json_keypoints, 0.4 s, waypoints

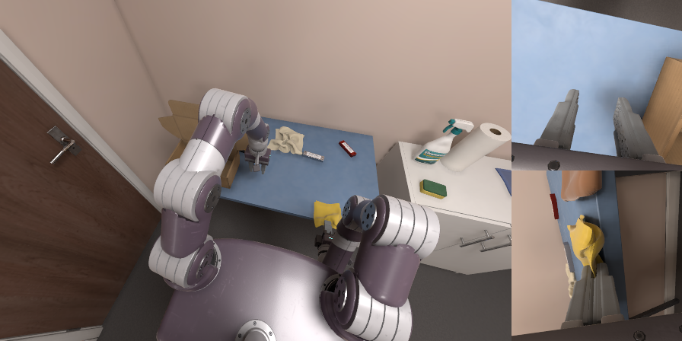R 356 -209 820, 94 -5 -35, -35 -3 -94, 4. L 481 127 941, 0 1 -100, 0 100 1, 41. Base. Camera 12 17 1631, 55 14 -82, 24 -97 0
{"right": {"points": [243.4, -203.4, 862.3, 359.8, -209.0, 831.3, 351.5, -209.7, 809.3]}, "left": {"points": [480.7, 126.1, 1061.0, 481.3, 157.2, 941.2, 481.0, 96.1, 940.9]}, "base": [0.0, 0.0, 0.000]}

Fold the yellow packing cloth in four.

{"right": {"points": [241.9, -203.2, 865.8, 360.2, -208.7, 840.1, 348.1, -209.8, 807.7]}, "left": {"points": [481.1, 126.1, 1060.8, 481.7, 157.2, 941.0, 481.4, 96.1, 940.7]}}
